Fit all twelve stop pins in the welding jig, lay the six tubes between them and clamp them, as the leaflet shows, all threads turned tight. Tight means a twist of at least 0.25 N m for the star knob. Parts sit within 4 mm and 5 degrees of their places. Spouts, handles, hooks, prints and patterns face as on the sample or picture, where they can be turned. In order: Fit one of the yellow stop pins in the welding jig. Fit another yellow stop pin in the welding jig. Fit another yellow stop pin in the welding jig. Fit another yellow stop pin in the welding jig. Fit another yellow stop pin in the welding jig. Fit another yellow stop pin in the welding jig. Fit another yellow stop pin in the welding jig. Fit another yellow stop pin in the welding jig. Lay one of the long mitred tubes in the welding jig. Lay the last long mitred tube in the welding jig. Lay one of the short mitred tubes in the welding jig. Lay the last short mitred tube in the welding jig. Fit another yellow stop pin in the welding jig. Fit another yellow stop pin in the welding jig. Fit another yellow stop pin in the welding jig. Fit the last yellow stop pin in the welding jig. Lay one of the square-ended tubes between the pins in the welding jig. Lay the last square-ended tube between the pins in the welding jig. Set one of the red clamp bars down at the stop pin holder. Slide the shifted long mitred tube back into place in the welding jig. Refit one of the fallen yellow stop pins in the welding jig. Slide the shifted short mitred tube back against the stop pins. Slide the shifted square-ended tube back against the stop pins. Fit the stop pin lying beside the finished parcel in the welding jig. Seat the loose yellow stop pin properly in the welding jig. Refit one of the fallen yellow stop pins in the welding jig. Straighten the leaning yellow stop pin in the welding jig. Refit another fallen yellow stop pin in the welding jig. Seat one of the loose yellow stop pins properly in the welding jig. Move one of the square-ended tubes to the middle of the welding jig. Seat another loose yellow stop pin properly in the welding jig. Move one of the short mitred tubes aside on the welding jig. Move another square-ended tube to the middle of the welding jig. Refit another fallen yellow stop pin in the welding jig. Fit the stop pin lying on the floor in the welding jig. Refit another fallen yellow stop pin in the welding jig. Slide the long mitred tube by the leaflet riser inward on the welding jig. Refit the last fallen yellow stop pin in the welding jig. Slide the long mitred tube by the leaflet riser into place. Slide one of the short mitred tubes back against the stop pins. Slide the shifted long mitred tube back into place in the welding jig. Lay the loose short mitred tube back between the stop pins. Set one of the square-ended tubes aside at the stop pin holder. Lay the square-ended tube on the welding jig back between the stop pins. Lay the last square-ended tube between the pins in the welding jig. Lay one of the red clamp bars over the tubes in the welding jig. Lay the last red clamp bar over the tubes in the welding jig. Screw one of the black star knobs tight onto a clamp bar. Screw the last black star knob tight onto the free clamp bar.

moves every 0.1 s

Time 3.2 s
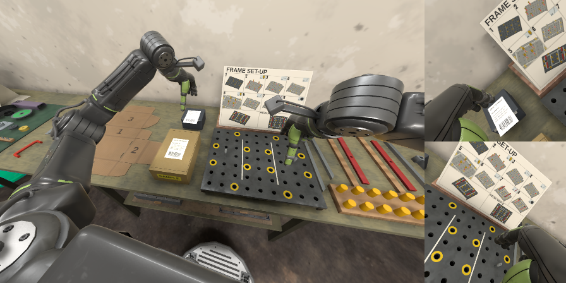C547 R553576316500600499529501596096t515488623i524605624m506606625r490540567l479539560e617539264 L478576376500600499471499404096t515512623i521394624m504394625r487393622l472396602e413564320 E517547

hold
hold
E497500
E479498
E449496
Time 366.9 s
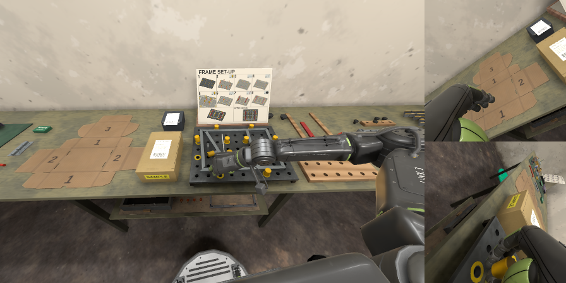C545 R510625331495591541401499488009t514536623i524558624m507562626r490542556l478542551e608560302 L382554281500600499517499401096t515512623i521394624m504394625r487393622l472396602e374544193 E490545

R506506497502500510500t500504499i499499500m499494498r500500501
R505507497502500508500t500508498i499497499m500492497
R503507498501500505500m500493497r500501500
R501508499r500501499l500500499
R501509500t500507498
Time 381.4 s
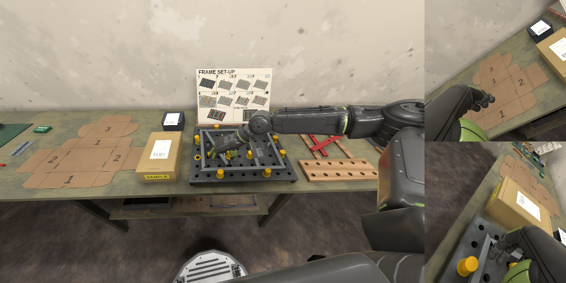C545 R512616338501600502401501511035t515522624i524572625m506572625r490540566l479539560e602546307 L382554281500600499517499401096t515512623i521394624m504394625r487393622l472396602e374544193 E490545

R506499513498519498500
R506500513498519498500
R506499513498518498500
R506499513498518498500
R506499514498519498500e495491502
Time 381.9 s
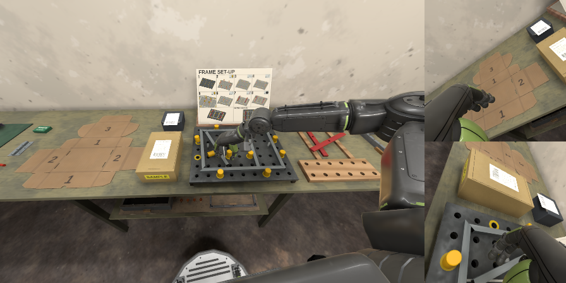C545 R515616345505600497410506544035t515522624i524572625m506572625r490540566l479539560e600542307 L382554281500600499517499401096t515512623i521394624m504394625r487393622l472396602e374544193 E490545

R506499514497519499500e495491502
R507499513497519499500
R507499513497518499500
R507499513497518499500
R506499513497519500500
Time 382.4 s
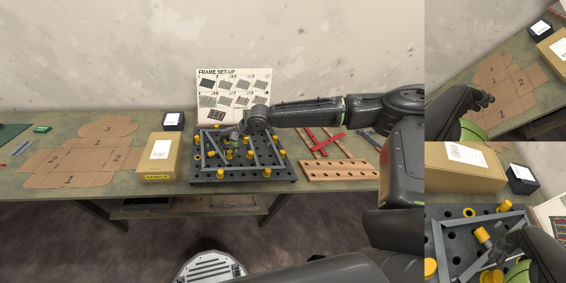C545 R519616352505599489431511571035t515522624i524572625m506572625r490540566l479539560e598539308 L382554281500600499517499401096t515512623i521394624m504394625r487393622l472396602e374544193 E490545

R506499513497519500500
R507501513497518500500
R507505512498517500500e493498504
R505511509498513500500
R503516505499507500500
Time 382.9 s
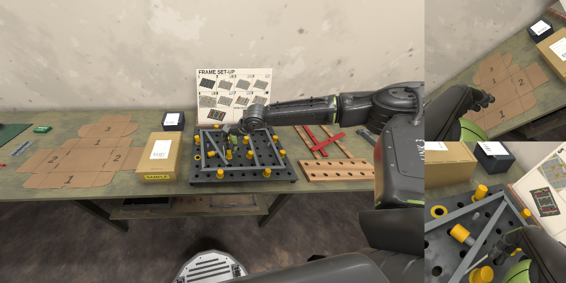C545 R521620358501599484454515588035t515522624i524572625m506572625r490540566l479539560e595539310 L382554281500600499517499401096t515512623i521394624m504394625r487393622l472396602e374544193 E490545

R502519501
R501518500500501500500
R501512499
R501505499
hold
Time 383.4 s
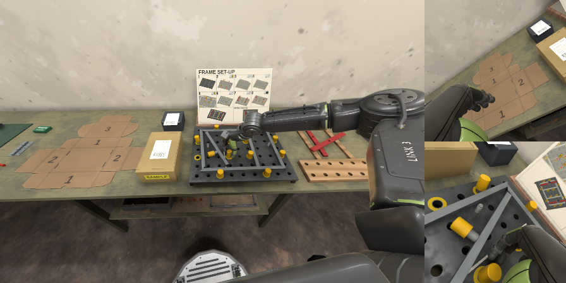C545 R521627358501599483455515588035t515522624i524572625m506572625r490540566l479539560e593543312 L382554281500600499517499401096t515512623i521394624m504394625r487393622l472396602e374544193 E490545

hold
hold
hold
R501498499
hold
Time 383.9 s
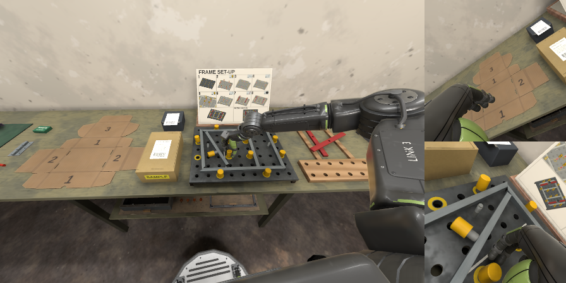C545 R521627358501599483455515588035t515522624i524572625m506572625r490540566l479539560e593543312 L382554281500600499517499401096t515512623i521394624m504394625r487393622l472396602e374544193 E490545

R501498499
hold
hold
hold
Rt500511500i500490500m500489500
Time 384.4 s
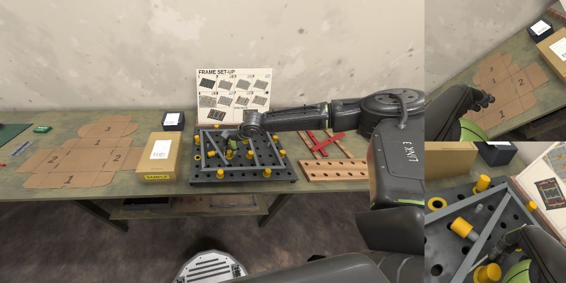C545 R521626358501599483455515588035t515522624i524572625m506572625r490540566l479539560e594543312 L382554281500600499517499401096t515512623i521394624m504394625r487393622l472396602e374544193 E490545

hold
Rt500511500i500489500m500489500
Rt500500499i499503500m500503499
Rt501505498i499501499m500502499r500500498l500501498
Rt502512496i499498498m500500498r500500497l500500497
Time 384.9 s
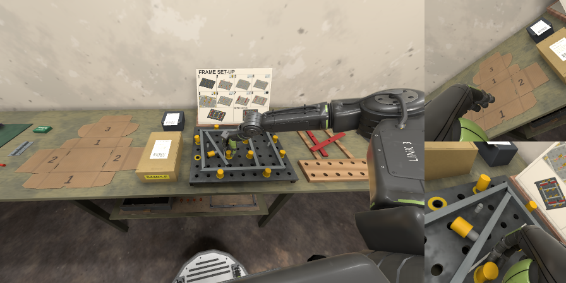C545 R521626358501599483455515588021t515529624i523566625m506564624r490540565l479539559e593543312 L382554281500600499517499401096t515512623i521394624m504394625r487393622l472396602e374544193 E490545

R501499499502500500500t502511497l501500497
R501498498505500500500t502512497i499496499m500497499r500500497l501500497
R500498496508500500500t502511496r500500497
R500498495510500501500t502514496i499492498m500496499l500500498
R500499495510500501500i499491498m500495499r500500497l500500498e507503496
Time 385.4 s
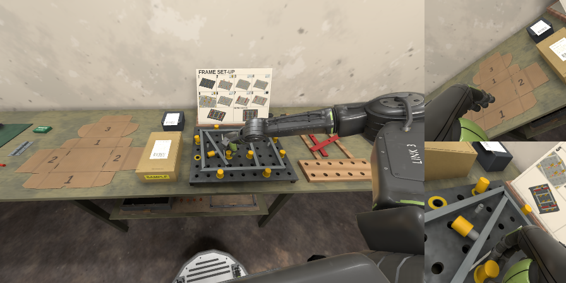C545 R521626357500600495455504589016t514532623i523566625m506561623r490540561l479539555e596544310 L382554281500600499517499401096t515512623i521394624m504394625r487393622l472396602e373544193 E490545

R500501496506500501500t502512497i499490498l500500498
R500501497503500500500r500501497l500501498
Rl500501498
Rt503514496
Rr499501498l500501499
hold
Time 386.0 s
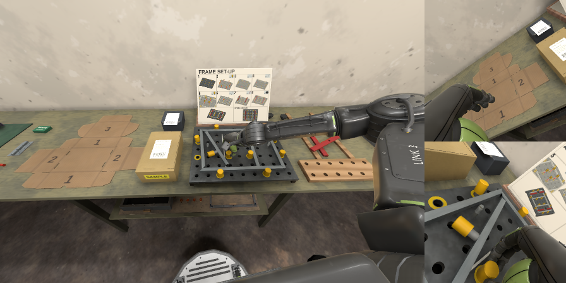C545 R521626357500600500455500589016t514531623i523565625m506560624r490541557l479541552e597544310 L382554281500600499517499401096t515512623i521394624m504394625r487393622l472396602e373544193 E490545

hold
R502500499r500502499l500501499
hold
R502500499
hold
hold
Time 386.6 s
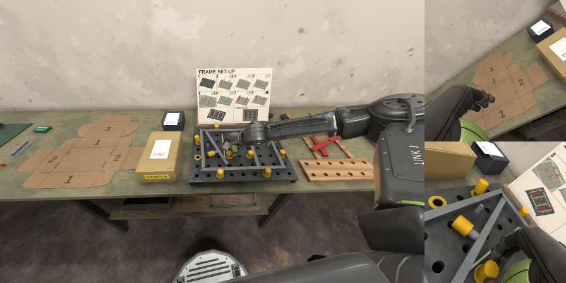C545 R522626357500600500455500589016t515532623i523565625m506560624r490543556l478542551e597544310 L382554281500600499517499401096t515512623i521394624m504394625r487393622l472396602e373544193 E490545

R501498499
R501496499
R500493499
R500491499
R500489499
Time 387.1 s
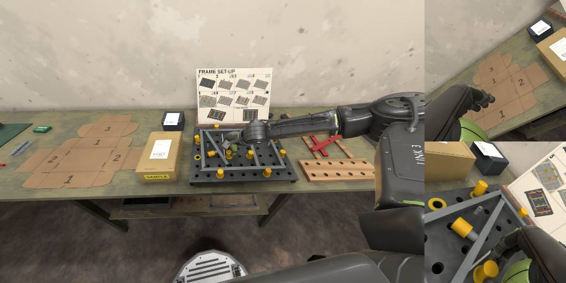C545 R522624357501600500455501589016t515532624i523565625m506560624r490543556l478542551e598543309 L382554281500600499517499401096t515512623i521394624m504394625r487393622l472396602e373544193 E490545

R500488499
R500488499
R500490500t501513496i499490497
R501494500
R501497500
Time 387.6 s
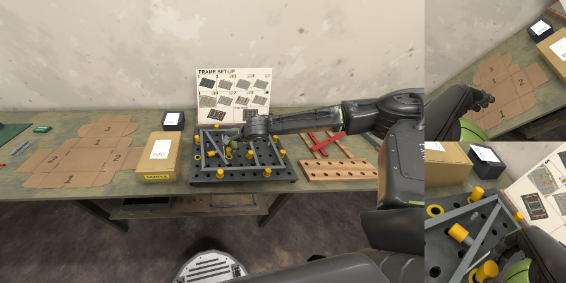C545 R521620357500600500455501589016t515532623i524565625m506560624r490543556l478542551e598541309 L382554281500600499517499401096t515512623i521394624m504394625r487393622l472396602e373544193 E490545

hold
hold
R502499499500500502500
R503500499500500505500
R505501500500500507500
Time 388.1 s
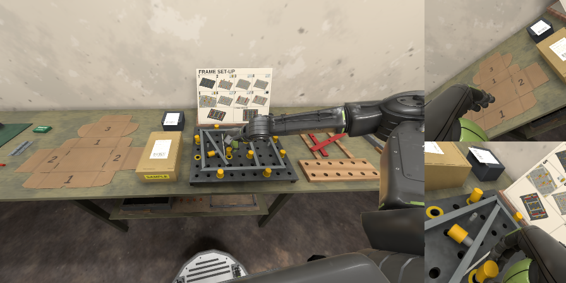C545 R522620357496600500455499589016t515532623i524565625m506560624r490543556l478542551e600542308 L382554281500600499517499401096t515512623i521394624m504394625r487393622l472396602e374544193 E490545

R506502500500500508500
R505504500500500506500
R503505499500500503500
R501506499
R500508499t503512497i498490497
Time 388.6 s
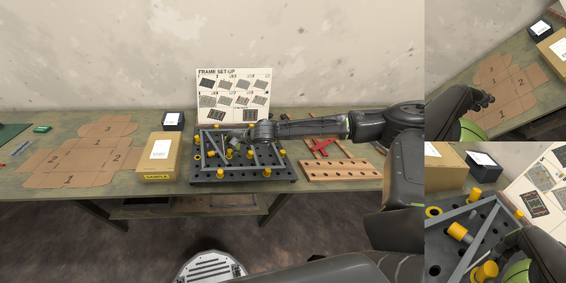C545 R523623357489599499455496589016t515532623i524565625m506560624r490543556l478542551e603545305 L382554281500600499517499401096t515512623i521394624m504394625r487393622l472396602e373544193 E490545

R501509500
R501508499e498502502
R501503499
Rt501514496i498488497m499495499
hold
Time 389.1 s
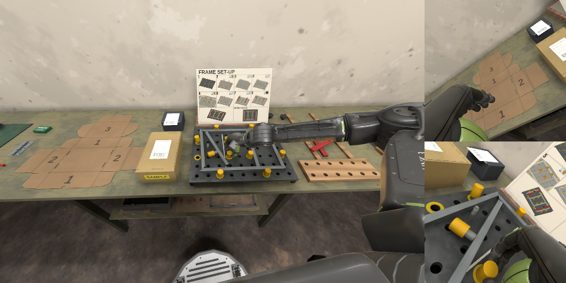C545 R523626357489599500456496589016t516531624i523565625m506559624r490543556l478542551e602547306 L382554281500600499517499401096t515512623i521394624m504394625r487393622l472396602e374544193 E490545

hold
R501500499t501511497i499491498m500497499
Rt501504499i500497499m500500499
Rt500499500i500501500m500502500
R501499499t500497500i500503500m500504500
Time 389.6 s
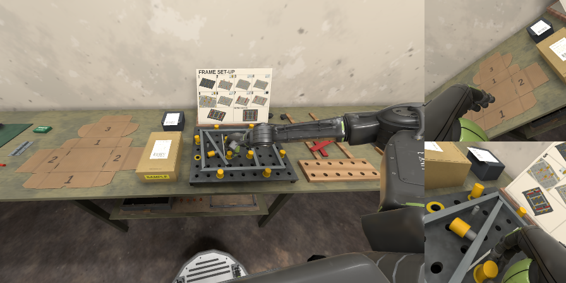C545 R523627357489599500455496589017t515530624i524566626m506559624r490543556l478542551e602547306 L382554281500600499517499401096t515512623i521394624m504394625r487393622l472396602e374544193 E490545

Rt500495500i500505500m500505500
Rt500494500i500505499m501508501r500498504l500498504
Rt500496500i500502499m501507501l500499503
Rr500498507l501498506
R501498500i500499500
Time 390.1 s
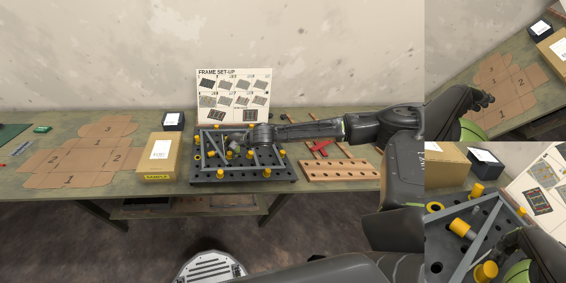C545 R523627357489599499456496589030t515524624i524570625m507569625r490541561l478540556e602547306 L382554281500600499517499401096t515512623i521394624m504394625r487393622l472396602e374544193 E490545

R501491500r500500503l500500503
R500483499501500500500r500500502l500500502
R494479499503501496500r500500502l500500502
R489480498506503491500l501499502
R483487498509503487500r500500502
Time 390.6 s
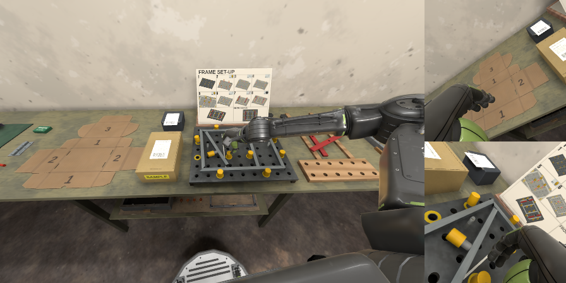C545 R519618357498600506457494590030t515524624i524570625m507569625r490541565l479539559e600543308 L382554281500600499517499401096t515512623i521394624m504394625r487393622l472396602e373544193 E490545

R480495498511504485500r500499501e464491521
R478499498511504484500
R478499499511504484500
R478500499510504484500
R479501498510504484500
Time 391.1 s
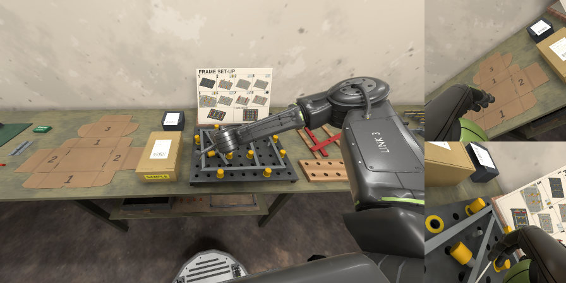C545 R509617357528593524461488591030t515524624i524570625m507569625r490540566l479539559e577540318 L382554281500600499517499401096t515512623i521394624m504394625r487393622l472396602e374544193 E490545

R480501498510504483500
R480501498510504483500
R480501499510504484500
R481502499509504484500e451516502
R486505498506503488500e464517500
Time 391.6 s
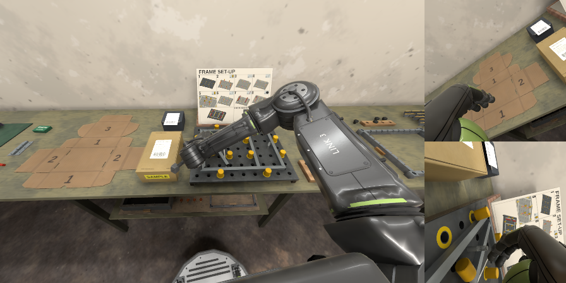C545 R499618357556575535464484592030t515524624i524570625m507569625r490540566l479539559e550544323 L383554281500600499517499401096t515512623i521394624m504394625r487393622l472396602e374544194 E490545

R492507498504502493500e477512499
R498505499e488506499
Re497503500
hold
hold
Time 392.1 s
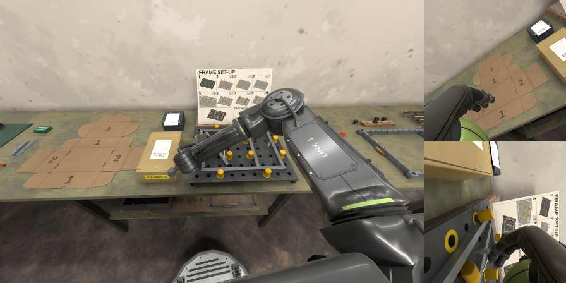C545 R498621357559572536464483592030t515524624i524570625m507569625r490540566l479539559e544548322 L383554281500600499517499401096t515512623i521394624m504394625r487393622l472396602e374544193 E490545

R501504499500499500500
R501508499500498500500e503512501
R502511499e503515501
R502511499e502515501
R501510499
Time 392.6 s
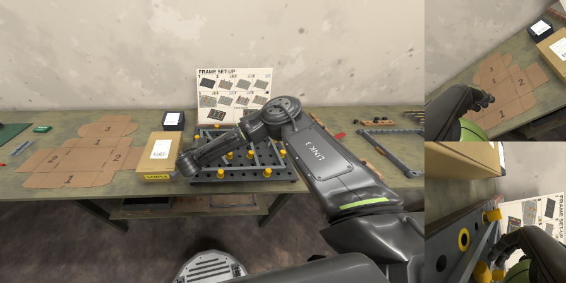C545 R498625357559572537462484591030t515524624i524570625m507569625r490540566l479539559e545553323 L383554281500600499517499401096t515512623i521394624m504394625r487393622l472396602e374544194 E490545

R501510499
R501509499
R501505500e503509500
R501502500
hold
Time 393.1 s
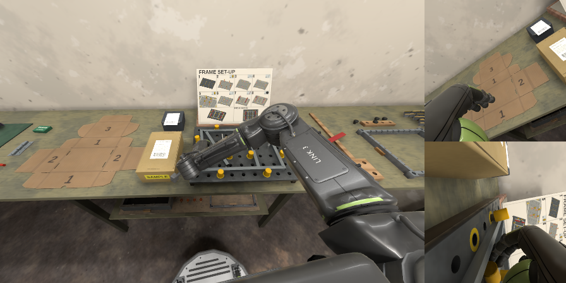C545 R498629357559572537463484591030t515524624i524570625m507569625r490540566l479539559e545557323 L383554281500600499517499401096t515512623i521394624m504394625r487393622l472396602e374544193 E490545

hold
Rm500501500
hold
hold
hold
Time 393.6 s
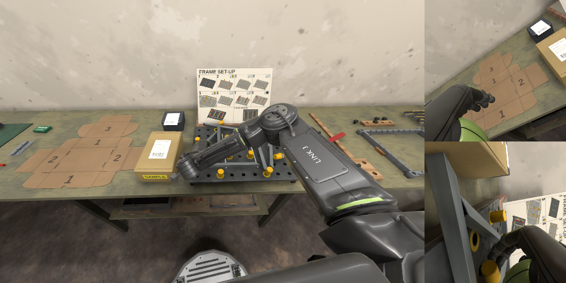C545 R498629357558572537462484591030t515524624i524570625m507569625r490540566l479539559e545557323 L383554281500600499517499401096t515512623i521394624m504394625r487393622l472396602e374544193 E490545

Rm500501501
hold
hold
hold
Rm499500500
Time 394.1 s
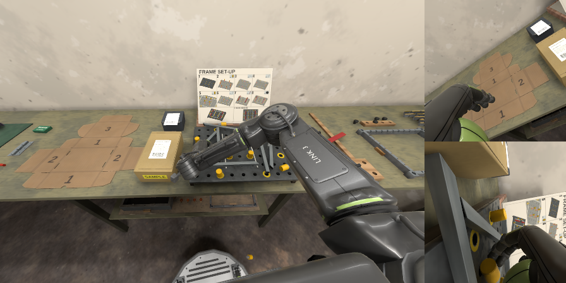C545 R498629357558572537462484591030t515524624i524570625m507570625r490540566l479539559e545557323 L383554281500600499517499401096t515512623i521394624m504394625r487393622l472396602e374544193 E490545

hold
hold
Rm500501500
hold
hold
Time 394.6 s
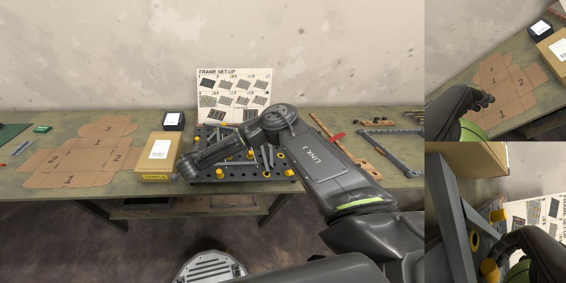C545 R498629357558572537462484591030t515524624i524570625m506569625r490540566l479539559e545557323 L383554281500600499517499401096t515512623i521394624m504394625r487393622l472396602e374544193 E490545

hold
hold
hold
hold
hold
